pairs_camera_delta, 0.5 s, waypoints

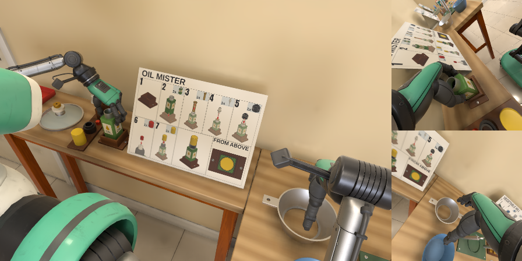R 235 140 538, -3 74 68, 43 -60 67, 96, tips 15 -12 123, 21 106 124, 4 106 125, -13 107 122, -28 104 102. L -294 -41 921, -3 73 68, -92 -28 26, 45, tips 16 -16 124, 24 -76 125, 6 -76 125, -11 -42 56, -22 -42 51. Base. Camera 705, 3 -74 -68

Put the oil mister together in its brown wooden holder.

R: position x=+0 y=+0 z=+0 rotation rx=+0.0 ry=+0.1 rz=-0.1 | L: position x=+0 y=+0 z=+0 grip=+18 thumb thumb_x=-1 thumb_y=+9 thumb_z=+0 index index_x=+0 index_y=-10 index_z=+0 middle middle_x=+0 middle_y=-10 middle_z=+0 ring ring_x=+0 ring_y=+2 ring_z=+4 little little_x=+0 little_y=+2 little_z=+3 | base forward=+0 left=+0 turn_left=+0.0
